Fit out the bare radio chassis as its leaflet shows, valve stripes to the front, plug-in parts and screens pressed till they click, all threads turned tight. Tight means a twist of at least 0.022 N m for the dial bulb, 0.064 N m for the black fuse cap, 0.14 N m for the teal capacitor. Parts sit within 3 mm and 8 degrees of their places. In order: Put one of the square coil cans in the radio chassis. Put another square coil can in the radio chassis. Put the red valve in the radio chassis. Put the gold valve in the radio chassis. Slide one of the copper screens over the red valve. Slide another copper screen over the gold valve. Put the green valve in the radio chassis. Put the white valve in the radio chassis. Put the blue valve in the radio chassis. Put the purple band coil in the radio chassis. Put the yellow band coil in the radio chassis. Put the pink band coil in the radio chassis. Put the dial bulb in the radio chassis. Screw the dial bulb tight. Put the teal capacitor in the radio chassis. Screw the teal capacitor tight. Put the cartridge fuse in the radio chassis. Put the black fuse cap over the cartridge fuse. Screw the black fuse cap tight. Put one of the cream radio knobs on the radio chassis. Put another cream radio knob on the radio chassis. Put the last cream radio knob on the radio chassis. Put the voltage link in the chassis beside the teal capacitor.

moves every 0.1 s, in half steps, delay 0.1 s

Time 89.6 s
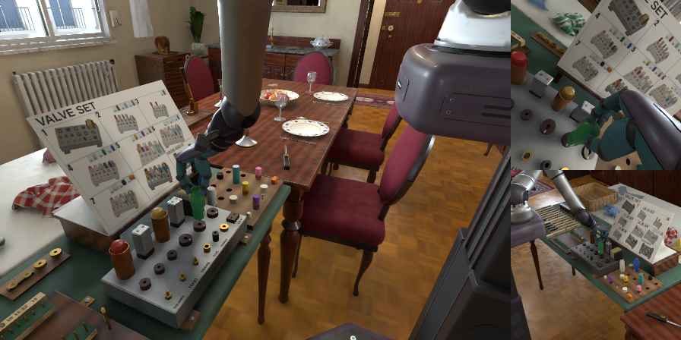C528 R468596389500600500408500539016t516532624i524562625m506563625r490543556l478542551e502470336

Rt500511497m500493497
Rt501513496m500492496
Rt501516495i498493498m500491496
Rt501518494m500490496
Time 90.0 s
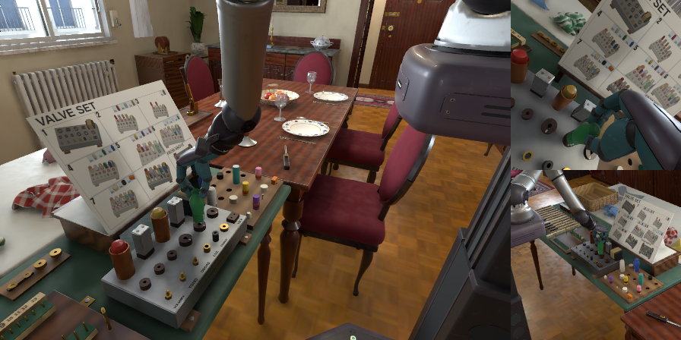C528 R468597389500600500408500539017t516531624i524562625m506563625r490543556l478542551e501471336

Rt501519494i499492498
R502498504
Rt501518494
Rt501516495i498493498
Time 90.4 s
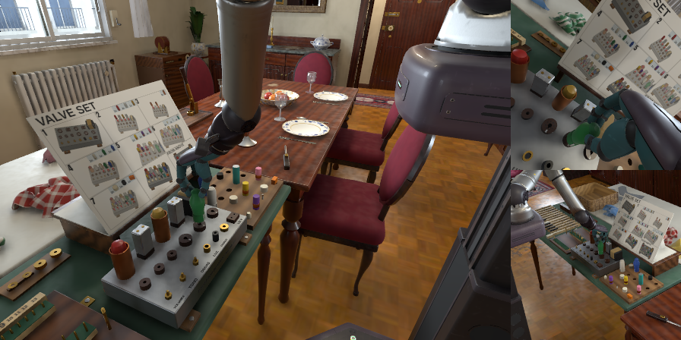C528 R468597389500600500408500539016t516532624i524562625m507564625r490543556l478542551e501471336

R503498502t501514496i498494498m499491496
Rt501513496i499495498
Rt501512496i499495498m499492496
Rm500492497
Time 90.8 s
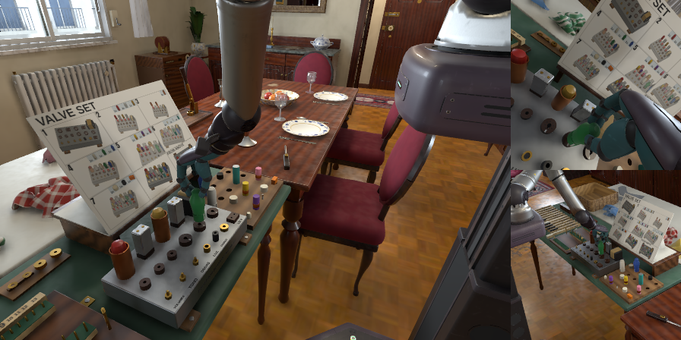C528 R468597390500600500408500539016t516531624i524562625m506563625r490543556l478542551e501471336

R502500501t501515495i499494498m500491496
R502504501502500504500t501518494i499492498m500490496
R503508499t501519494
R503510499502500504500
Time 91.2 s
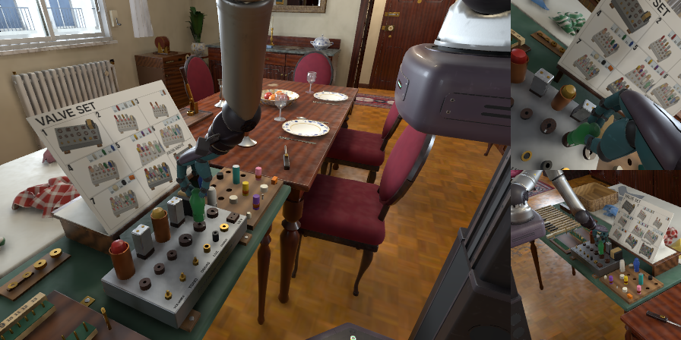C528 R468597390499600500408499539016t516531624i524562625m506563625r490543556l478542551e501471336

R503512499t501518494
R502512501t501516495
R502510501
Rt501514496i498494498m500491496
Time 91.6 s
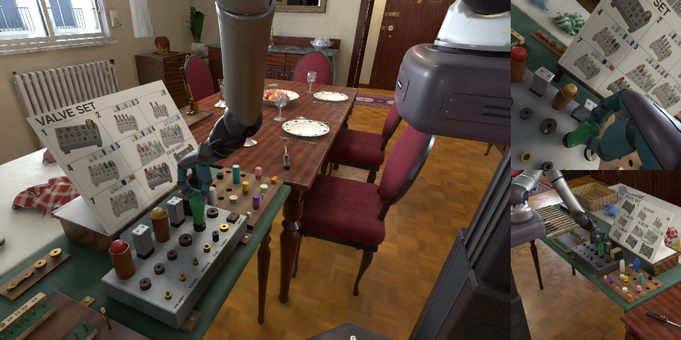C528 R468599389498600501408498539016t516532624i524562625m506563625r490543556l478542551e501474335

Rt501513496
Ri499494498
hold
Rt501515495
Rt501517495i499493498m499490496
Rt502526490i498488496m499486494
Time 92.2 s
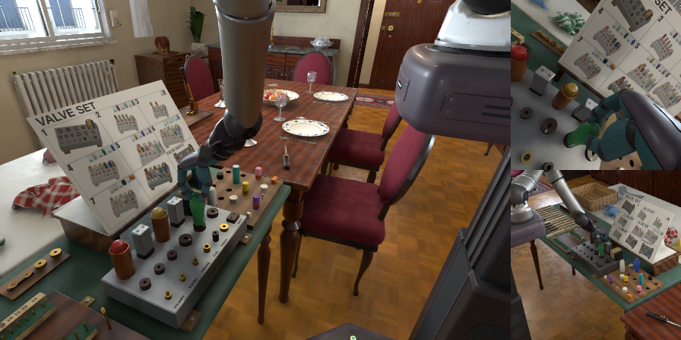C528 R468600389498600501408498539016t516531624i524562625m506563625r490543556l478542551e501475335

R503504499t503528488i498487495m499484493
R504508501t503529488i498486495m500483493
R504514501t502528488
R504518501t502527489i497487495
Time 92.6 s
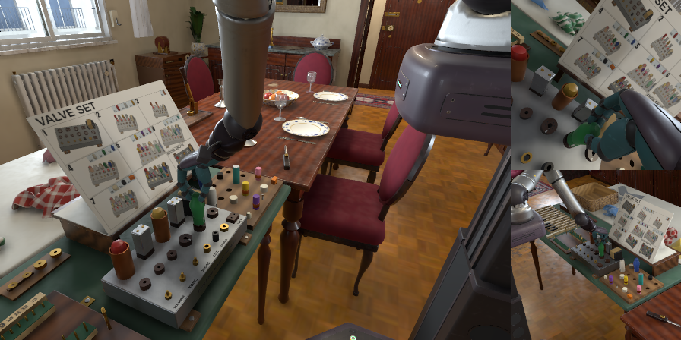C528 R468600389498600501408497539015t516533624i524562625m506564625r490543556l478542551e501475335

R506522499t502524491i497488496m498485494
R506526499t502522492i497489496m498486494
R508530498t502520493i498490497
R507526500t502521493m500487495
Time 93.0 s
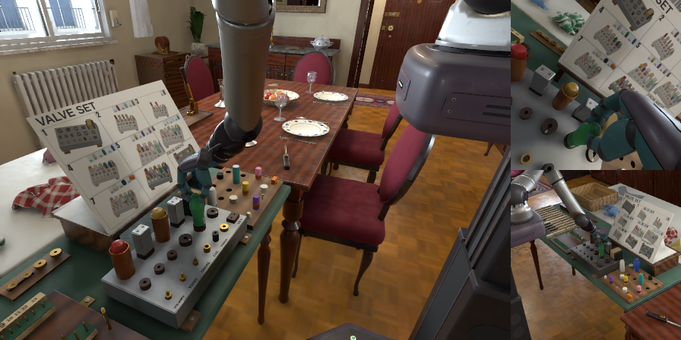C528 R468602389497600501408497539015t515533624i524562625m506564626r490543556l478542551e501477335

Rt503523492m500487495
R504514501t503526490i498489496m500486494
R504504501t503527489i498488496m500485494
R503498502t503528488m499484493
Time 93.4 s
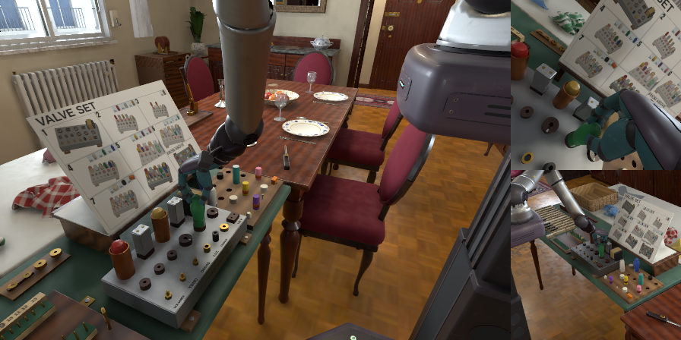C528 R468602389497600501408496539015t515532624i524561625m506564625r490543556l478542551e501478334

R503494502
R502494501t503527489e501498498
R502494501t503526490m500485494
Rt502520493i498491497m501488495
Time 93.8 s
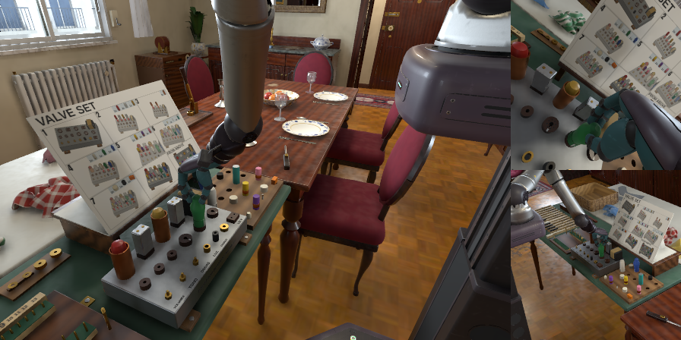C528 R468602389498600501408498539015t515533623i524561625m505564625r490543556l478542551e501477335

Rt502516495i498493498m501490496
hold
Rt501517494
Rt501511497i499495498m500494498
Rt500502500i500499500m500499500
Rt500498500i500502500m500502500
Rt500497500i500504500m500504500
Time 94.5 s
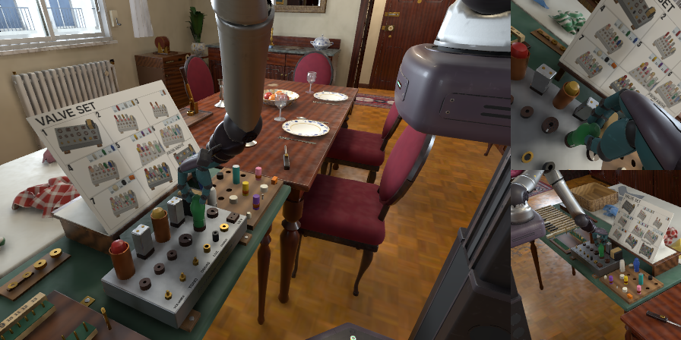C528 R468602389498600501408498539018t515530624i524563625m506564626r490543556l478542551e501477334

Rt500493500i500508500m500507500r500499501l500499501
Rt500492500i500507500m500506499r500499502
Rt500495500r500498506l501498505
Rr500499504l501499504
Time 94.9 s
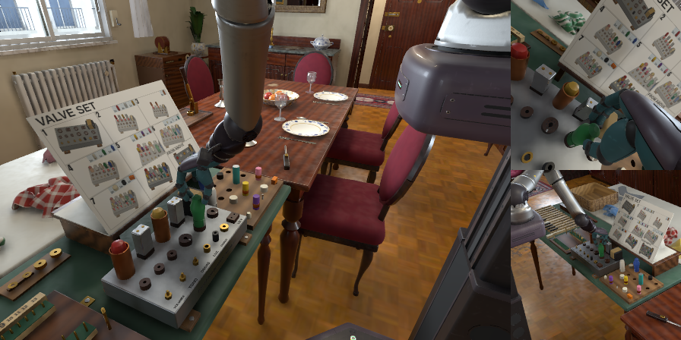C528 R468601389498600501408498539033t515523624i524570625m506571625r490542558l478541552e501476334

R503492502
R504474508r500499503l500500502
R504462522500490500500m500499500
R506468552500468500500r500499503l500500502
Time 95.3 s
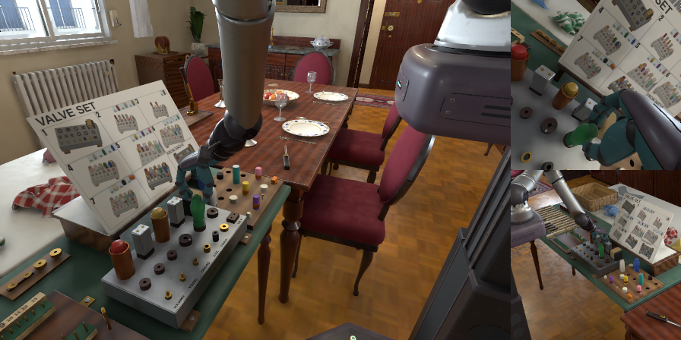C528 R468599390498600501408498539034t515522624i524571625m506572625r490540563l478540556e501475335

R507488579500446500500r500500502e477508605
R508512602498430499500r500500502l500500502e474540627
R511526612499422497500
R513534613499420497500l501500501
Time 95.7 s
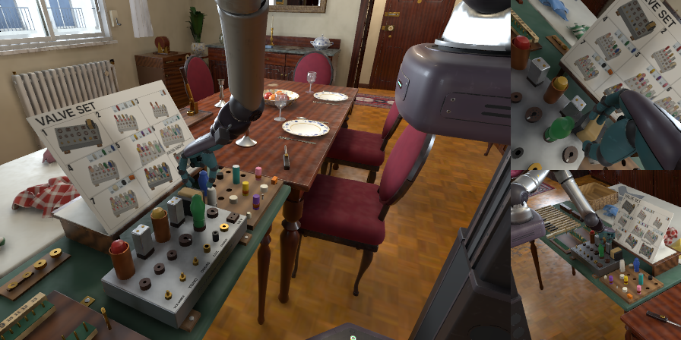C528 R468598402498600501401498510034t515522624i524571625m506571625r490540565l478539558e498475348

R514538611499420497500
R515544607499424497500
R515552592499436497500
R512558564498460499500
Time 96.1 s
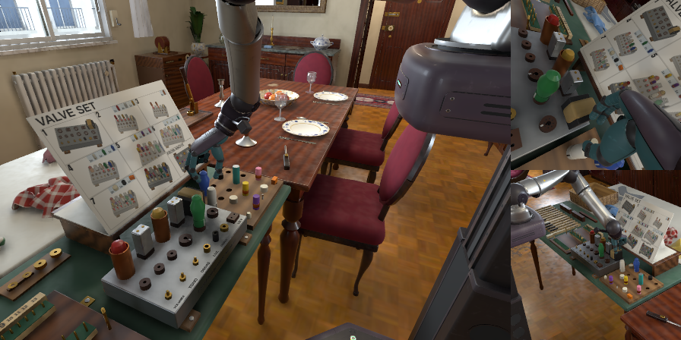C528 R470604420500600501406500466034t515522624i524571625m506571625r490540566l479540559e497487370

R508554534
R504534512499494502500
hold
R500502500
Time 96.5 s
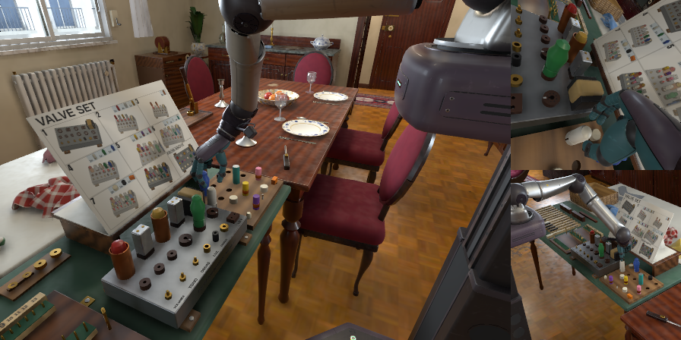C528 R471612427500600500411500454034t515522624i524571625m506571625r490540566l479540559e500498381

hold
hold
R503518499e503522499
R503536499
R503548499
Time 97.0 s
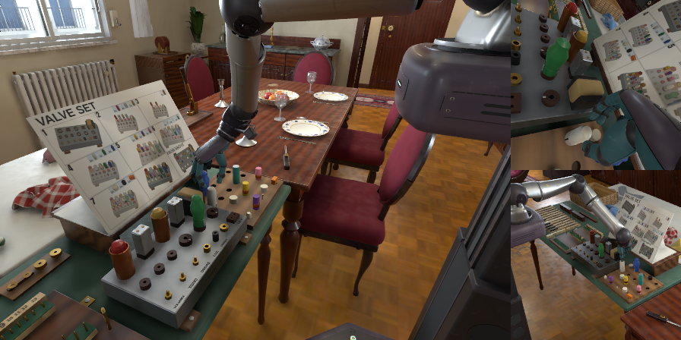C528 R470614427500600500411500454034t515522624i524571625m506571625r490540566l479540559e500499382

R502546501
R502532501
hold
hold
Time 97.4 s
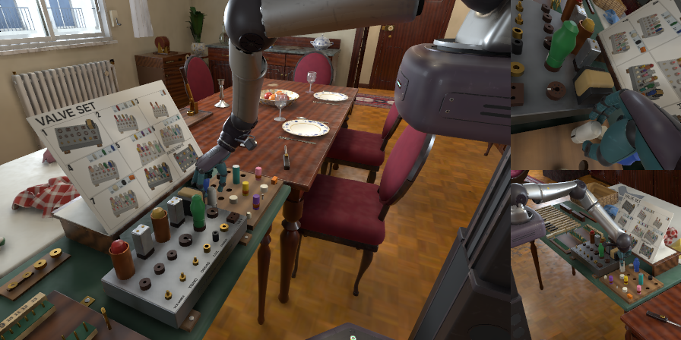C528 R471621427500600500411500454034t515522624i524571625m506571625r490540566l479540559e502505383

hold
R503498499
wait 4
R501498498
hold
hold
Rt500505500i500495500m500496500
hold
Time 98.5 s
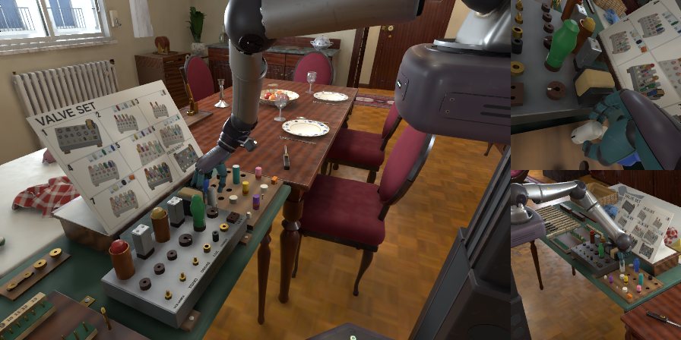C528 R470621427500600500411500454034t515522624i524571625m506571625r490540566l479540559e502506383

Rt500504500i500495500m500496500
Rt500501500i500499500m501500500
Rt500506498i500497499m500497499r500501499
Rt501513497i499494498m500495498r500500497l500500497
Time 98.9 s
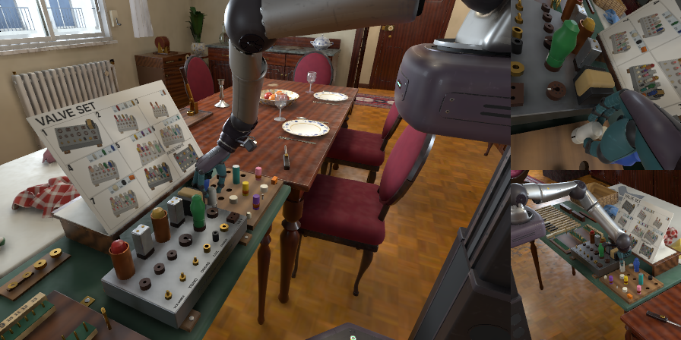C528 R470621427500600500411500454025t515526624i524566625m506567625r490540566l479540559e502506383

R503490499t501508498i499496499m500496499
R503476499t501509498i499495499m500496499r500500497
R503452499t501511497i499494498m500495498r500500497l501501498
R503428499t501512497i499493498m500494498l501501498
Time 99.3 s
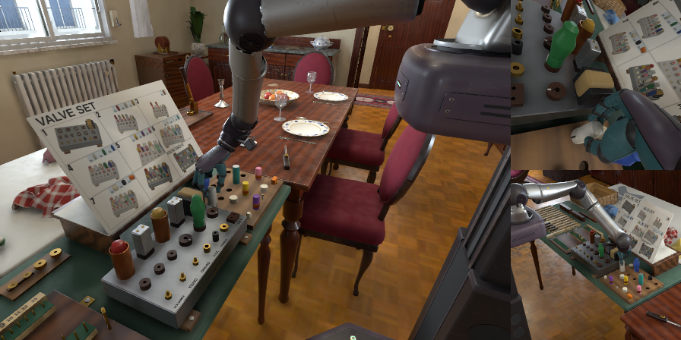C528 R471620427500600500411500454022t515529624i524566625m506566625r490540563l479540556e501505383

R500402493t501513497i499492498m500493498r500500497l501501498
R497384479t501514496l500500498
R495378458r500501497l500500498e479404435
R490382433t501517495i499492498m499492497l500500498
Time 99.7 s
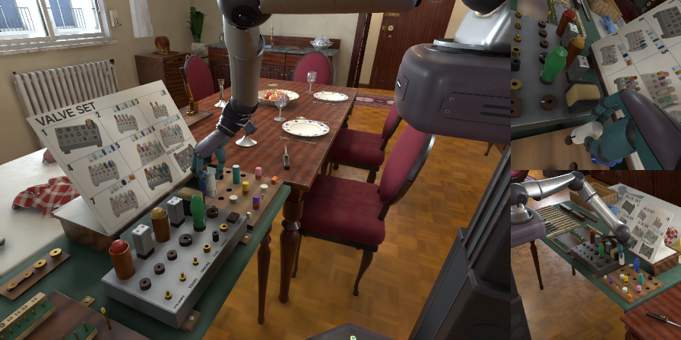C528 R470606426499600500411500454021t515529624i524565625m507566625r490540559l479541554e499494379

R487398409t502519494i499490497m499491496r500501498l500501498
R484414392r500501499
R481428381t502519494m500490497r500501499e506424391
R480436376i498490497r500502499
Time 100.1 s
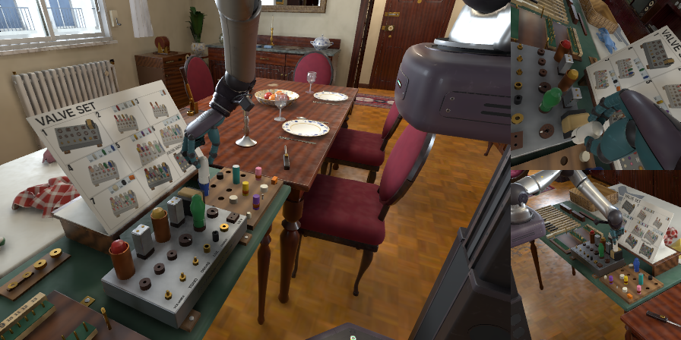C528 R468588413499600500411499454021t515529624i524564625m506565624r490541557l478541551e497478364

R481448371
R480462368
R482496377t502518495i499491498m500491497e521474408
R484542395t502517495m500492497e510516432
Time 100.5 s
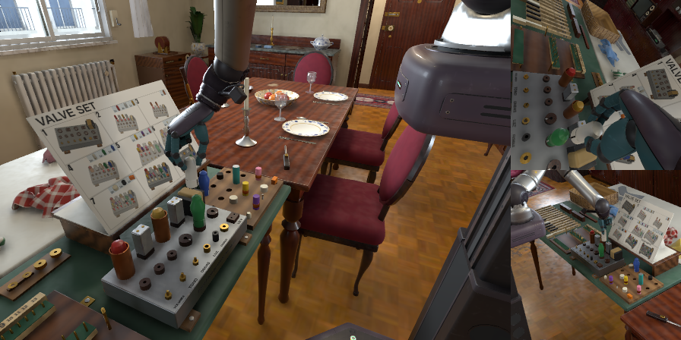C528 R465579392499600500411500454021t515529624i524564625m506565625r490543556l478542551e500466346

R490582426t501515496i499492498e496556459
R495608458t501513496i498493498m499493497e487582491
R500606483t501510498i499495499m500495498e484586509
R502590497500500500500t501509498e487574515
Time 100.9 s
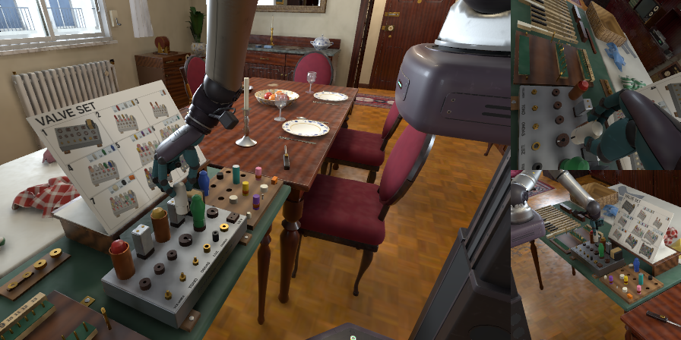C528 R462589377500600500411500454021t515529624i524564625m506565625r490543556l478542551e501472338

R503560499i499495499m500496499e492554512
R503532502t500508498i499496499
Rt500507499i499497499m500497499
Rt500506499
